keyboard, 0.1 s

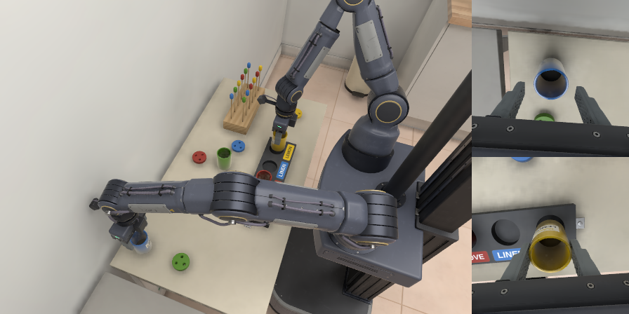R 182 919 782, 0 100 0, 36 1 93, 53. L -276 921 392, -1 100 0, 35 0 94, 70. Base. Camera 1023, 2 80 60, 100 -2 0

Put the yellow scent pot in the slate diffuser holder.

R> a1 f5 w1 x4 L> f5
